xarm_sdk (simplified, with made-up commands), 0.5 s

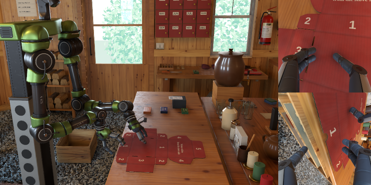R 407 -24 825, 69 -14 -71, 69 -14 71, 91, tips 0 -54 146, 12 54 147, -12 54 147. L 566 71 845, 48 20 -85, 12 -98 -16, 44, tips 0 31 146, 12 -30 147, -12 -30 147. Base. Camera 716 -1503 1650, -11 95 -30, 99 11 -1
right.set_servo_cartesian([407.1, -23.6, 825.4, 135.0, 0.2, 78.5])
right.set_gripper_position(615)
right.move_thumb(0.0, -54.4, 145.7)
right.move_index(11.5, 53.9, 147.0)
right.move_middle(-11.5, 53.9, 146.9)
left.set_servo_cartesian([566.1, 71.0, 845.2, -169.1, -29.5, 1.5])
left.set_gripper_position(297)
left.move_thumb(0.0, 30.7, 145.5)
left.move_index(11.5, -30.5, 146.8)
left.move_middle(-11.5, -30.5, 146.8)
base.move(0.0, 0.0, 0.0)

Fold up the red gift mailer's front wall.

right.set_servo_cartesian([426.5, -23.7, 809.5, 135.1, 0.2, 78.6])
right.set_gripper_position(624)
right.move_thumb(0.0, -54.7, 145.6)
right.move_index(11.5, 54.4, 146.9)
right.move_middle(-11.5, 54.4, 146.9)
left.set_servo_cartesian([563.7, 73.3, 829.7, -167.0, -28.1, 0.6])
left.set_gripper_position(399)
left.move_thumb(0.0, 45.9, 147.6)
left.move_index(11.5, -30.8, 146.8)
left.move_middle(-11.5, -30.8, 146.8)
